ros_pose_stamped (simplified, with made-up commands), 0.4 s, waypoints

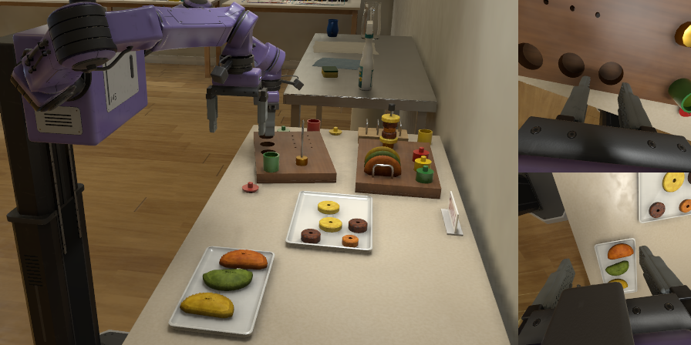R 445 -153 263, 0 0 -100, 100 0 0, 94. L 437 329 100, 0 0 -100, 24 -97 0, 41. Base. Camera 692 -1301 649, -16 91 -39, 98 17 1
right_pose: {position: {x: 0.4450, y: -0.1531, z: 0.2629}, orientation: {x: -0.706, y: -0.709, z: -0.001, w: 0.000}}
right_gripper: {position: 0.0940}
left_pose: {position: {x: 0.4368, y: 0.3291, z: 0.0997}, orientation: {x: -0.993, y: -0.120, z: 0.001, w: 0.002}}
left_gripper: {position: 0.0411}
base: {forward: 0.0000, left: 0.0000, turn_left: 0.000}

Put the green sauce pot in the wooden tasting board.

right_pose: {position: {x: 0.4455, y: -0.1537, z: 0.2626}, orientation: {x: -0.706, y: -0.709, z: -0.003, w: 0.007}}
left_pose: {position: {x: 0.4524, y: 0.2565, z: 0.1124}, orientation: {x: -0.993, y: -0.120, z: 0.001, w: 0.002}}
left_gripper: {position: 0.0607}
